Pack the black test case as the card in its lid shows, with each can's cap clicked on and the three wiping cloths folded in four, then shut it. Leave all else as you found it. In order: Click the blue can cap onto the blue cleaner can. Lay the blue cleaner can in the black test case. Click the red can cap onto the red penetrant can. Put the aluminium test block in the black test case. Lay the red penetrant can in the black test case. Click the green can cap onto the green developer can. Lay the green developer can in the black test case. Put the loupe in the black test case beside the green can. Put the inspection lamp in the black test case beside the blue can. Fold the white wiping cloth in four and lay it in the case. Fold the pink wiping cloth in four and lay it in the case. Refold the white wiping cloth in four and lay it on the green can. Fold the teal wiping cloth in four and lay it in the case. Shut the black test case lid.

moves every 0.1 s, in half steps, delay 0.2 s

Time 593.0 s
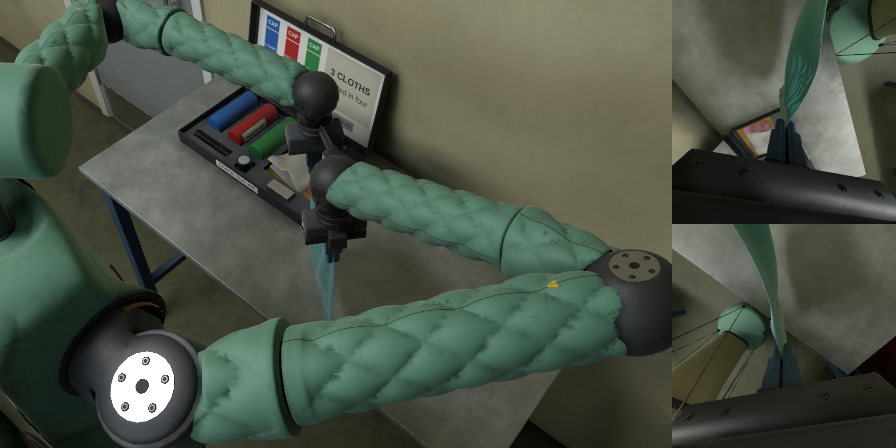C552 R508751421501600498598500519002e587647338 L497750477499600505402500480002e385695530

L496496498500500500500
hold
hold
hold
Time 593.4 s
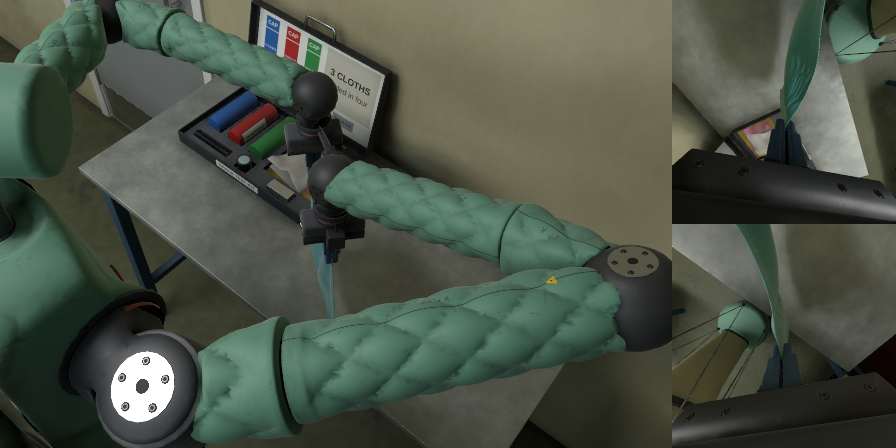C552 R508750421501600497598500519002e587647338 L497750477499600505402500481002e384695530

L497498500
hold
hold
hold
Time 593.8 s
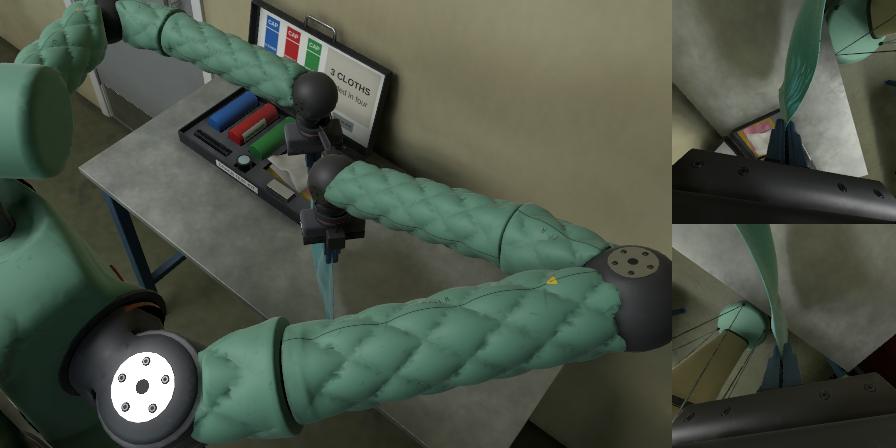C552 R508750421501600497598500519002e587647338 L497750477499600505402500481002e384695530

hold
hold
hold
hold
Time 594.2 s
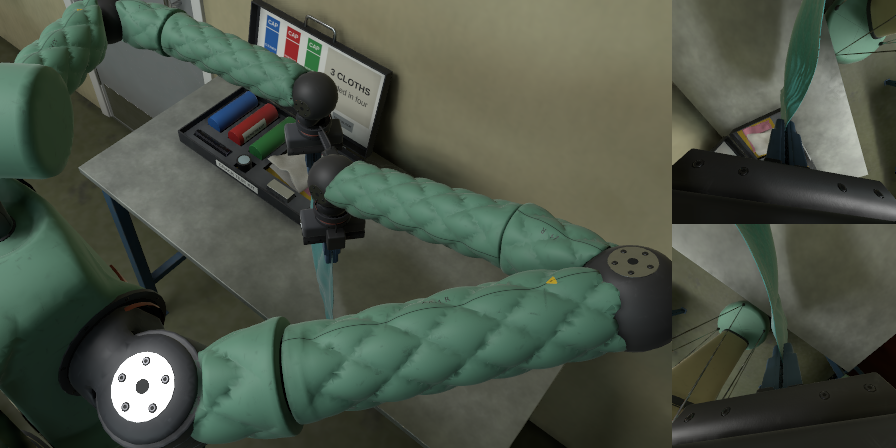C552 R508750421501600497598500519002e587647338 L497750477499600505402500481002e384695530

hold
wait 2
R490498501500502500500 L496498501500504500500
R483500505500506500500e496498525 L496498504500506500500
R471502508500510500500 L494500508500510500500
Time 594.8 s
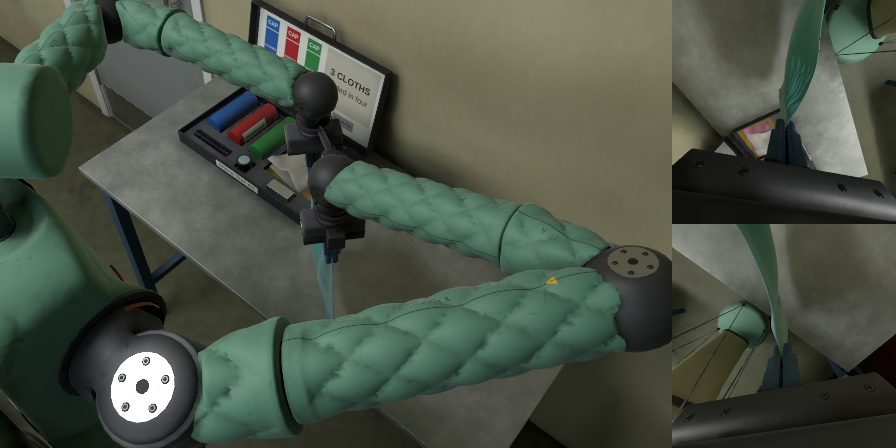C552 R508750421501600497598500519002e587647338 L497750477499600505402500481002e384695530

R461504512501514499500 L491502514500514500500
R449506515503520500500 L490504518500520500500
R441508520503524500500 L488504519500524500500
R436508519501526501500e482508577 L488504522501526499500e487496504
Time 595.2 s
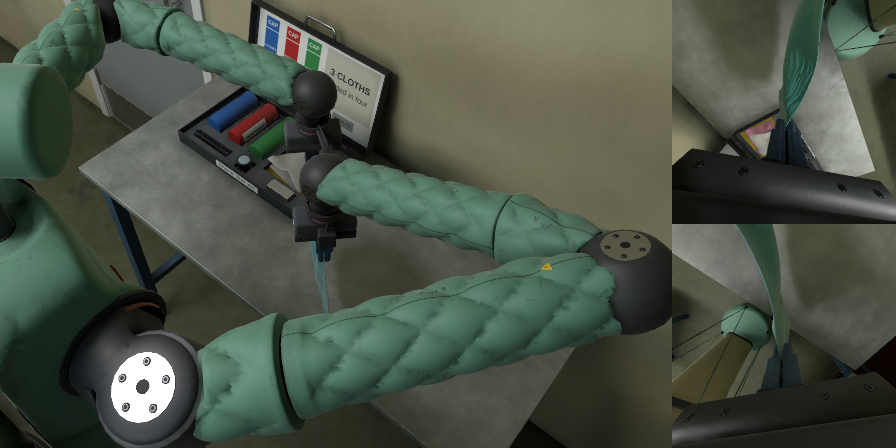C552 R502752423501600498599499511002e585646347 L496751479499600505401500489002e382695531

R431510521501528501500e478506581 L487506524501528499500
R430510522503528500500 L487504524500530500500
R430510522503528500500 L489506521500530500500
R431508523501528501500 L491504517500530500500
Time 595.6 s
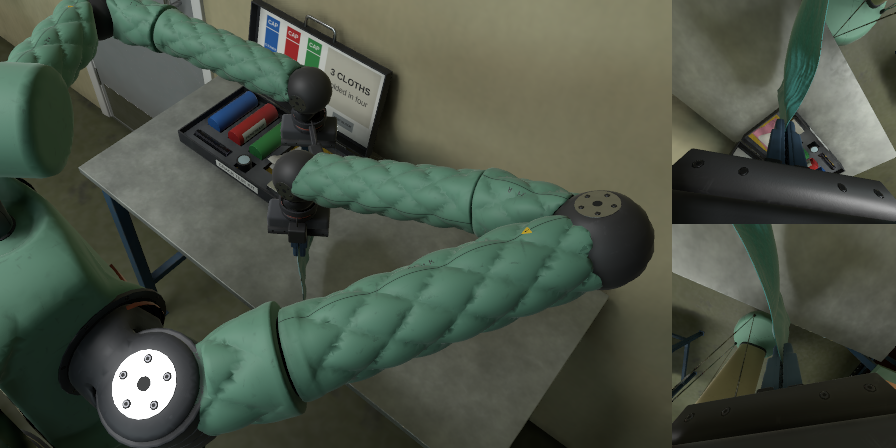C552 R489754428500600499600500491002e580647364 L494753484500600505400500509002e378694532

R434508521501530501500 L491506514500528500500
R437508521500530500500e471514574 L494506508500528500500
R440508521500528500500e470514570 L494506503501528499500
R440506524500528500500e465518568 L496506498501530499500
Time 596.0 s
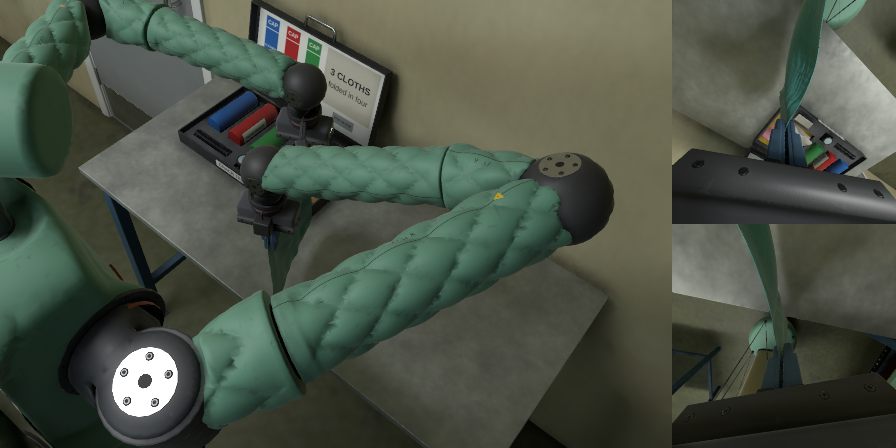C552 R475756433500600500595500470002e574649381 L492754488501600505405500530002e374694532

R441506522503530500500e467520561 L496506498500530500500
R446506521503528500500e466518557 L497504497500528500500
R450506517501524501500 L497504497500524500500
R457504516499522501500 L497504497500522500500
